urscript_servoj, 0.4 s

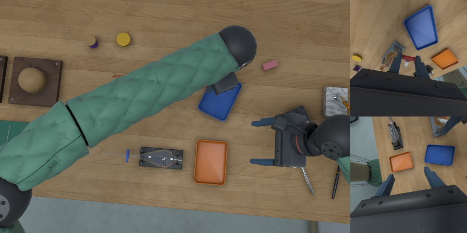R joints 102 42 -95 98 126 -71 133, 782 -78 172, -16 53 -83, 98 17 -8, 80. L joints 114 17 -123 73 121 -86 -6, 907 74 122, -15 14 -98, -78 -63 3, 34. Torso joints 502. Camera 710 106 971, 10 3 -99, 26 -97 0
servoj([1.7750, 0.7311, -1.6570, 1.7021, 2.1913, -1.2439, 2.3163]) # right
rq_move(71) # right
servoj([1.9926, 0.2899, -2.1457, 1.2661, 2.1112, -1.5063, -0.1126]) # left
rq_move(176) # left
set_torso([0.502])

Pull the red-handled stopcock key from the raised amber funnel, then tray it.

servoj([1.8031, 0.8533, -1.6467, 1.7902, 2.2126, -1.2939, 2.3035]) # right
servoj([1.9069, 0.1018, -2.1920, 1.0716, 2.1361, -1.6610, -0.0653]) # left
rq_move(199) # left
